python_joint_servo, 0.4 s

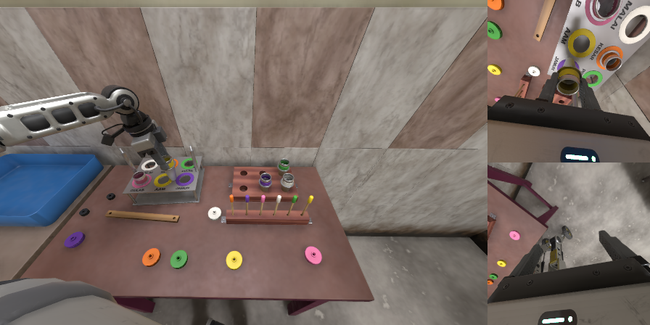R joints 105 101 -93 129 -85 101 -132, 271 -400 1053, 0 0 -100, -34 -94 0, 110. L joints 82 77 -85 101 -87 78 -36, 426 380 983, 10 -15 -98, 85 52 0, 40. Torso joints 463. Base. Camera 120 23 1341, 70 21 -68, 28 -96 0
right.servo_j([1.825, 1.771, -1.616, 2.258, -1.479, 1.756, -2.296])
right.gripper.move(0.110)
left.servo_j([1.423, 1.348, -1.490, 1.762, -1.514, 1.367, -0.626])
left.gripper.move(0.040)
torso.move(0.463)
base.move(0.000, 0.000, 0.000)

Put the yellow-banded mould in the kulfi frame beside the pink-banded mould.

left.servo_j([1.398, 1.428, -1.474, 1.674, -1.482, 1.368, -0.770])
left.gripper.move(0.029)
